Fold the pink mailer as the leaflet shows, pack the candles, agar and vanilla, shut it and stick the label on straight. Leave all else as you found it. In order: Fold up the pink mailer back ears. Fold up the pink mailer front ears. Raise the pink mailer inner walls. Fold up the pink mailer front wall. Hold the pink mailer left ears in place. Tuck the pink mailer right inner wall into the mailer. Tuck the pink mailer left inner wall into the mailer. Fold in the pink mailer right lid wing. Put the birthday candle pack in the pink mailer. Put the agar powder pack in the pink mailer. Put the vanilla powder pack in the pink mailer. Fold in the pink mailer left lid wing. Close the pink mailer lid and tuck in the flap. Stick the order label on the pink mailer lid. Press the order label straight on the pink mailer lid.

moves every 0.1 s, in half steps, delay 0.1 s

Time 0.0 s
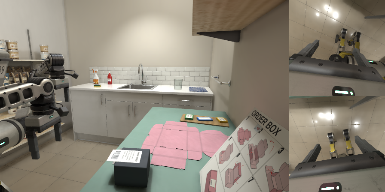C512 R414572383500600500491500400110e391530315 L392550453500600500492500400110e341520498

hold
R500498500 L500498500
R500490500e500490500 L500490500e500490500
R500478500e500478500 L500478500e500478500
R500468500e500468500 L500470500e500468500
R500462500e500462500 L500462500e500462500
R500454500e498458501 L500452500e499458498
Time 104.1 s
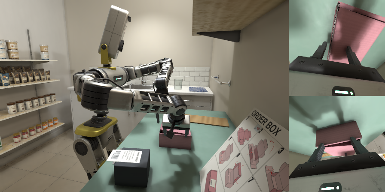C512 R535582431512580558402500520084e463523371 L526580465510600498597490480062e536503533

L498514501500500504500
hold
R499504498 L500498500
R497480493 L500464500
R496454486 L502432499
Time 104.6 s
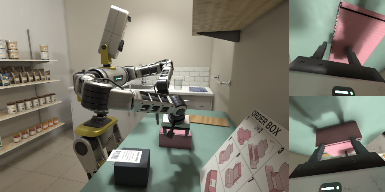C512 R534582430511581558402500520084e463523371 L526581465506600499598494480062e536506533

R498458490 L500446500
hold
hold
hold
hold
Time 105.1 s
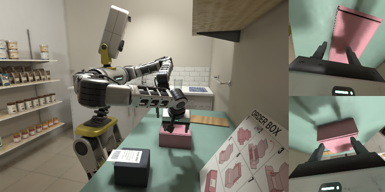C512 R534576429512581558402500520084e462520370 L526573465506600498598493480062e536501535

L500500500
hold
R499500498
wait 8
B498500497
B490500484
B478501466
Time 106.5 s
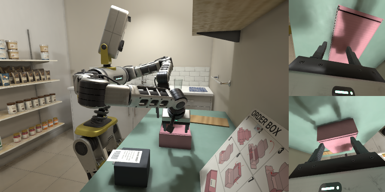C512 R534576428512581558402500520084e461520370 L526573465506600498598493480062e535501534

R495498498 B467501450
R493498499 L495498498 B461502441
R496500500500502500500 B459502438
L500500500500502500500 B462502441
B469502451
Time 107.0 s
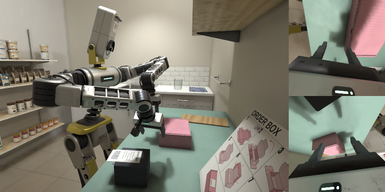C512 R504576418522581555408500538084e422520374 L503573455506600497592493462062e525501522

B479501467
R504502500 B490500485
R507502501500498500500 L505502502500498500500
R504502500
hold
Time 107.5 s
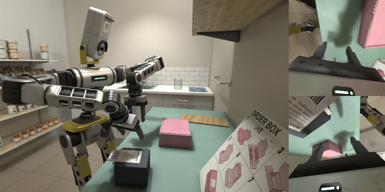C512 R486576415528581552412500548084e400520380 L489572452506600497588493452062e518501516

hold
hold
hold
hold
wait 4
R479488492522516500500 L546500494504492500460
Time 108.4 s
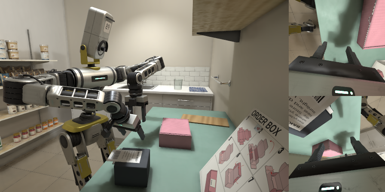C512 R487576415528581552412500547084e400520379 L490573452506600497588493453062e519501516

R459478484545530501460 L592500488507484501460
R449478480553536504460 L609496488507482501460
R447480485554536507460 L610492494504484500474
R448484489553534510482 L610486499502484499500
R451488490554532512500 L609482501499484498500
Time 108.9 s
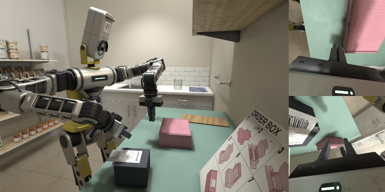C512 R476571412541560569426477564034e383525379 L511572450505600502593496463000e520504518

R456490487554532512500 L607476507496484497500
R461492488555530514500 L606472509496484495500
R465496486553530515500 L604466513493486494500
R469498481553532515500 L595466515493488494500
R475500479553534515500 L561476511496492495500
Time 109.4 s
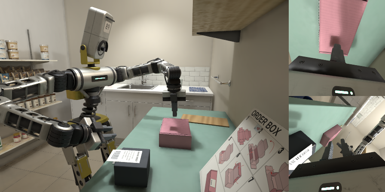C512 R465569408558528576451437561026e367528383 L540565451507600500597493477000e522505522

R480504472551534514500
R484510466551534514500
R487516459550536516500
R491524458549538519500
R494532454547540520500
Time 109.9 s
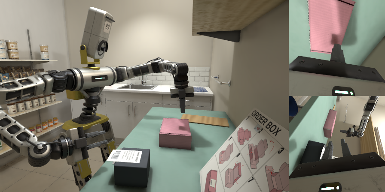C512 R460571400579503561478409534026e359529386 L547562453509600498598491481000e522504523

R497544451547540520500 L500500500
R500550453543536520500
R502534471526522512500
R502512490509510505500
R500500500
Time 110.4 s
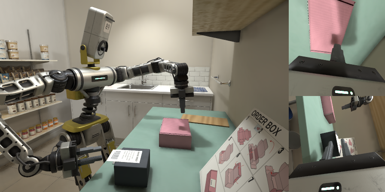C512 R459581389594500533499400500026e358531387 L547562453509600498598491481000e522504523

hold
hold
hold
R502498499
hold
hold
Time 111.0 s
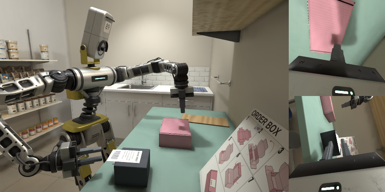C512 R459581389595500532500400500026e357530387 L547562453509600498598491481000e522504523

hold
R523500498
R547500496
R550500494e538514486
R539500495
R527498496
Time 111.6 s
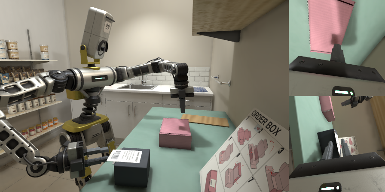C512 R466581388595500532500400500026e362533385 L548562453509600498598491481000e522504523

R517500499
hold
hold
R500500500500500500474
hold
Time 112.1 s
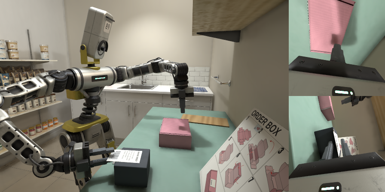C512 R470580387595500532500400500026e365534384 L547562453509600498598491481000e522504523

hold
hold
hold
hold
R498500501
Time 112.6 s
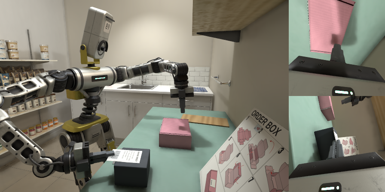C512 R470580387595500532500400500000e365534384 L547562453509600498598491481000e522504523

R492500502
R481500502
R472500502
R473496504
R482486504
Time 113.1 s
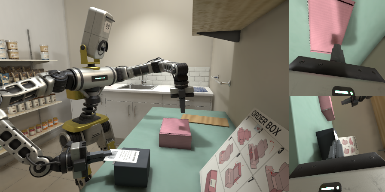C512 R467580387595500532500400500000e363533385 L547562453509600498598491481000e522504523

R489474501
R496462500
R497456499
R500470500
hold
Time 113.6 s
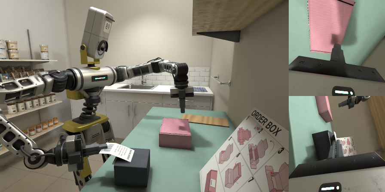C512 R464573388595500532500400500000e358528386 L547562453509600498598491481000e522504523

hold
hold
hold
hold
R498502501
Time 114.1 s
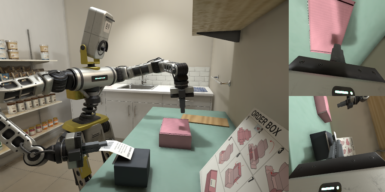C512 R464571388595500532500400500000e357528387 L547562453509600498598491481000e522504523

hold
hold
hold
R534474526504504494500
R569446552507510486500
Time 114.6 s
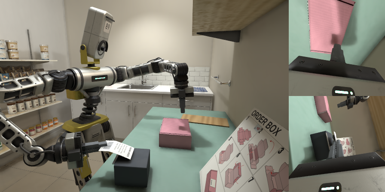C512 R464572388595500532500400500000e357528387 L547562453509600498598491481000e522504523

R580436566507510488500
R578442567507510492500
R579456569505508497500e549526486
R583472572505506502500e562536486
R585492572501504506500e575548491
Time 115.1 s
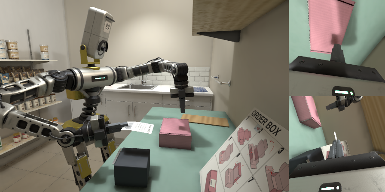C512 R484558404597490523491401494000e366533384 L547562453509600498598491481000e522504523

R588512573498500510500e587554496
R590526573495500509500e598552502
R588534573495500509500e609536506
R582540579495500509500
R576538581494500507500
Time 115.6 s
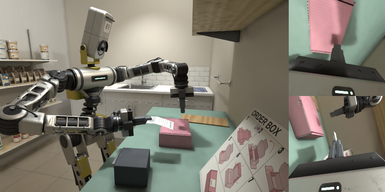C512 R508561424597497523498400495000e390546383 L547562453509600498598491481000e522504523

R570540586494500507500
R563538592496500506500
R555534598498500505500e606498543
R545530596498500505500e601488545
R525530561e564490532
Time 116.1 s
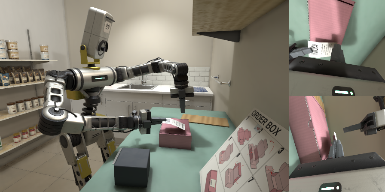C512 R526570449597503524504400499000e420548391 L547562453509600498598491481000e522504523

R501532521e519502513
R493526499
R496522497
R502512499
R501506502
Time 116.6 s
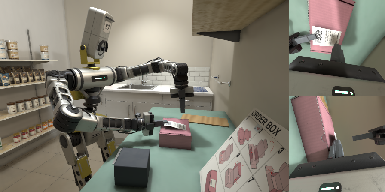C512 R529578457597505524505400499000e428549396 L547562453509600498598491481000e522504523

hold
hold
R498502501500498500500 L500534500
L502566499
R500502500 L502580499
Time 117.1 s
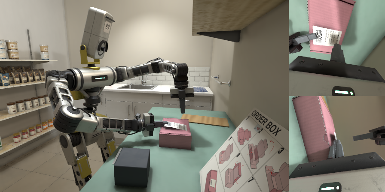C512 R529578457597504525505400499000e428550396 L547564453509600498598491481000e522505523

L501574497e502526490
L499556498e501520493
L500536500
L501522502
L500514500
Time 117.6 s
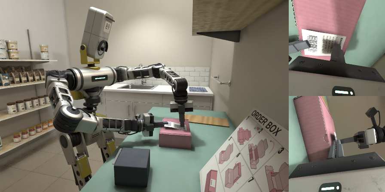C512 R529578457597505525505400499000e428550396 L548581453509600499598491481000e523513521

L500512500
R500498500500500500510
R500498500500500500507
L500510500
R500502500
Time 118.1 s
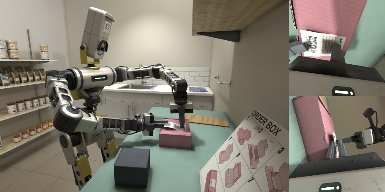C512 R529578457597505525505400499005e428549396 L548582453509600498598491481000e523513521

R500500500500500500504
R489498501
R479498503
R475494503
R473488499 L500508500
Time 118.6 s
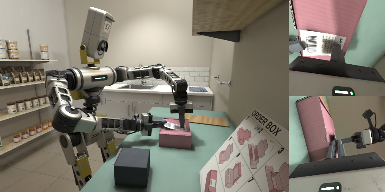C512 R526578457597505525505400499007e427549395 L548582453509600498598491481000e523513521

R469476468 L500498500
R466468432501500497533 L498486501501506502500
R466462414500498496500 L484478503503530501500
R469464411498498496500 L467478505504556498500
R473464411498500496500 L460496508505568497500
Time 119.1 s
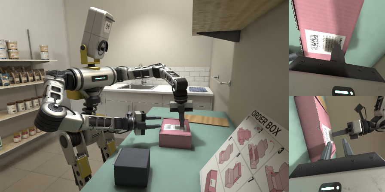C512 R518571446597503525504400499040e414544387 L546580453508600498596492472000e523512522

R475468410500500496500 L462514509506564499500
R479470408 L476526505504540500500
R480476412499500498500 L492528502
R489484443499500498500 L500518500
R497496479 L500510500
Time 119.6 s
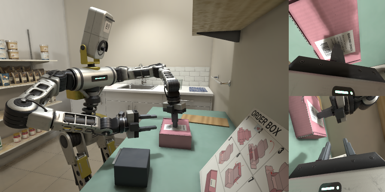C512 R511563422597501525501400500040e395538381 L539582454509600498575492434000e524512525

L500498500
L498486501501504502500
L482476504502528499500
L466478507505554497500
L459496506506566499500
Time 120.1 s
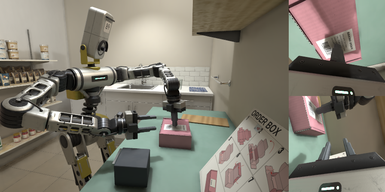C512 R510562419597500525501400500040e393538381 L537580455508600498569493428000e524511526

L461516505506564499500e501498506
L476528505504540500500
L490528502
L498518501500502500500
hold
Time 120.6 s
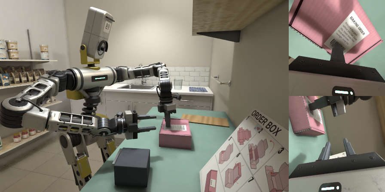C512 R510562419597500525500400500040e393538381 L530583456509600498532496405000e525511527

hold
hold
L500498500
L500484500501504502540
L500476500503528501540
L501480502504554500537
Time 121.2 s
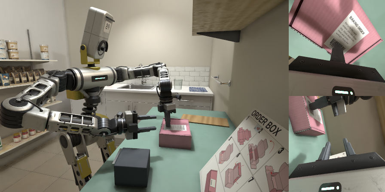C512 R510562419597500525500400500040e393538381 L529581456508600498530496405006e525511527

L500498500505566497500
L502514499505564497500
L500526500504540500500
L500528500503514501500
L500518500500502500500
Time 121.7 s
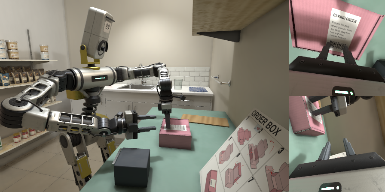C512 R510562419597500525500400500040e393538381 L530582456508600498481500402043e525512528

L500512500
L500500500
L504486498
L518476496
L535478494
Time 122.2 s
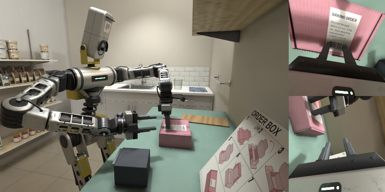C512 R510562419597500525501400500040e393538381 L530582456508600499480500402043e525512528

L543496493
L540514492
L524524495
L508526498
L500518500
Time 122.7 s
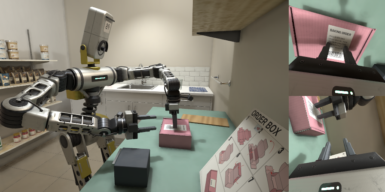C512 R510562419597500525500400500040e393538381 L539582454508600498480500402043e524513525

L500512500
L500500500
L502486499
L518478496
L535478494
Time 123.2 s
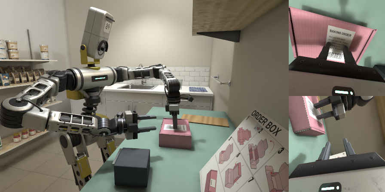C512 R510562419597500525501400500040e393538381 L539581454508600499480500402043e524513525

L542496491
L540512492
L524524495
L508526498
L500518500
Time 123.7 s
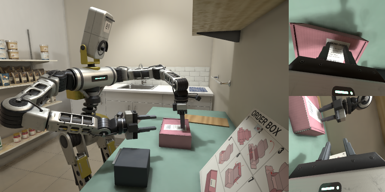C512 R510562419597500525500400500040e393538381 L548581453508600498481500402043e523515522

L500510500
L500490500
L497464504500498500500e499470507
L491428522493492499500e506452541
L481412549489484501517
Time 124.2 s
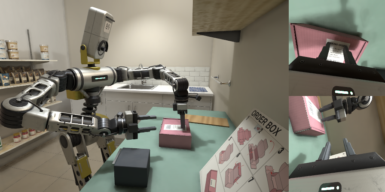C512 R511562419597501525501400500040e393538381 L548579453508600498481500402043e523513522

L479434583487480502500
L480466607486478502500
L481482619486478502500
L481486624486478502500
L480486622486478502500
